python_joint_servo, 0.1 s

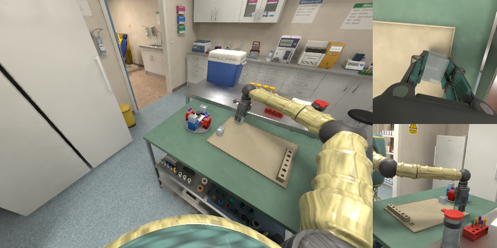R joints 84 62 93 75 88 88 -10, 820 -590 55, -1 0 -100, 40 -92 0, 39. Torso joints 650. Base. Head -12 40. Camera 134 -19 649, 75 -15 -64, -20 -98 0
arm.servo_j([1.473, 1.079, 1.618, 1.312, 1.532, 1.531, -0.179])
arm.gripper.move(0.039)
torso.move(0.650)
base.move(0.000, 0.000, 0.000)
head.move(-0.201, 0.694)

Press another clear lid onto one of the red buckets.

arm.servo_j([1.513, 1.070, 1.619, 1.324, 1.541, 1.571, -0.120])
arm.gripper.move(0.023)
head.move(-0.199, 0.694)
